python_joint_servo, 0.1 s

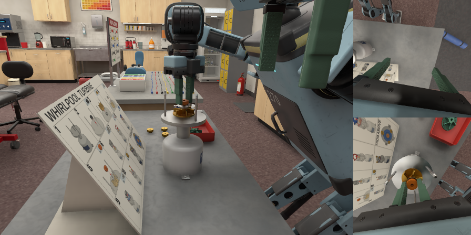R joints 137 6 -88 98 106 -91 -39, 408 53 216, 0 1 -100, -75 -67 0, 27. L joints 60 121 1 122 131 -100 28, 295 417 348, 0 0 -100, 0 100 0, 110. Torso joints 346. Base. Camera 408 682 375, 3 -95 -32, -100 -4 1
right.servo_j([2.387, 0.104, -1.531, 1.718, 1.848, -1.588, -0.677])
right.gripper.move(0.027)
left.servo_j([1.040, 2.109, 0.020, 2.125, 2.280, -1.749, 0.489])
left.gripper.move(0.110)
torso.move(0.346)
base.move(0.000, 0.000, 0.000)

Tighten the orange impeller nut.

right.servo_j([2.416, 0.100, -1.561, 1.709, 1.878, -1.566, -0.234])
right.gripper.move(0.017)
left.servo_j([1.040, 2.108, 0.020, 2.125, 2.280, -1.749, 0.488])
